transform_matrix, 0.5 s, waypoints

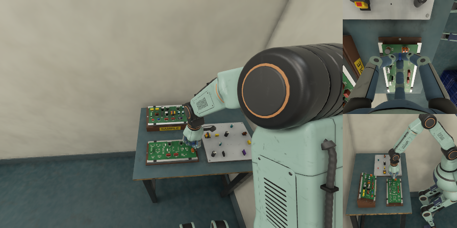R 419 70 65, 0 -6 -100, -87 50 -3, 2, tips 0 -9 146, 9 5 146, -7 4 145. Base. Camera 54 204 685, 68 -5 -73, -7 -100 0
matrix: -0.500 -0.866 0.000 0.419 -0.865 0.499 -0.056 0.070 0.049 -0.028 -0.998 0.065; gripper: 0.002; thumb: 0.000 -0.009 0.146; index: 0.009 0.005 0.146; middle: -0.007 0.004 0.145
base: 0.000 0.000 0.000

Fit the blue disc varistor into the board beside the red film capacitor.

matrix: -0.498 -0.867 -0.009 0.395 -0.862 0.496 -0.107 0.201 0.098 -0.046 -0.994 0.063; gripper: 0.000; thumb: 0.000 0.000 0.142; index: 0.000 -0.006 0.140; middle: -0.001 0.001 0.142
